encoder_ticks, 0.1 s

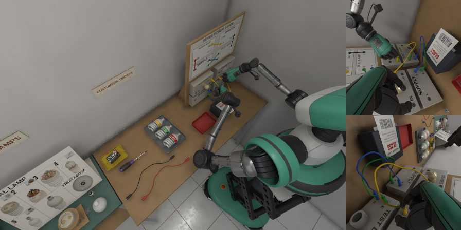R joints 56 16 -33 72 60 -72 -102, 656 -62 177, 71 6 -70, -32 92 -24, 8, tips 15 29 124, 15 62 125, 6 43 74, -10 40 66, -21 39 60. L joints 34 33 -29 130 24 -85 -30, 497 134 237, 59 39 -71, -49 87 7, 13, tips 14 -27 124, 15 -67 125, 6 -44 74, -10 -40 66, -22 -39 60. Torso joints 291. Base. Camera -30 591 1053, 52 -18 -84, -38 -92 -4
2685,2225,1676,2865,2732,1229,883,8,15,29,124,15,62,125,6,43,74,-10,40,66,-21,39,60,2430,2422,1715,3523,2322,1081,1702,13,14,-27,124,15,-67,125,6,-44,74,-10,-40,66,-22,-39,60,291,0,0,2048

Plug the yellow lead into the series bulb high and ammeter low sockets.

2694,2213,1673,2842,2728,1244,876,14,15,29,124,11,74,127,6,43,74,-10,40,66,-21,39,59,2430,2423,1717,3517,2326,1086,1699,14,14,-27,124,15,-66,125,6,-44,74,-10,-40,66,-21,-39,60,291,0,0,2048
